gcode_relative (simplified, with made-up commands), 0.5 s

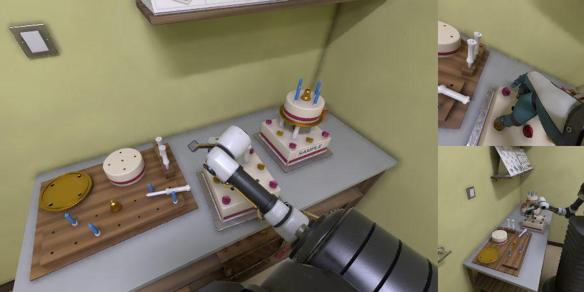R 450 -371 152, 10 10 -99, 87 -49 4, 52, tips 15 1 124, 15 93 125, 6 44 75, -10 40 66, -21 39 59. Base. Head -41 44. Camera 52 -59 717, 54 -47 -70, -66 -76 0

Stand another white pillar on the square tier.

G91 G1 X30.1 Y81.7 Z-46.2 A14.8 B-6.2 C2.5 S22.2
M100 (thumb) 0.0 15.2 0.0
M100 (index) 0.0 -17.8 0.2
